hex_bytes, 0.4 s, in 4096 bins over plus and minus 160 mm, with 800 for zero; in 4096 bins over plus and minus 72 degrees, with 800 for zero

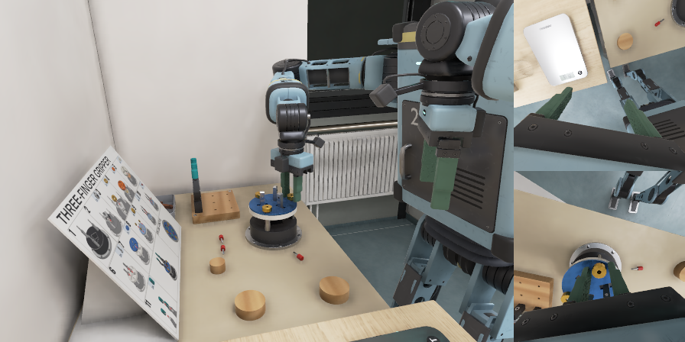R 79 359 822, 0 100 1, 63 1 -78, 31. L 251 192 453, 0 100 0, 30 0 95, 94. Base. Camera 473, -1 33 94, 100 4 0

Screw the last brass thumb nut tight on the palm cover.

8068067FE7FE7FF283B6D800800800800800800246800800800
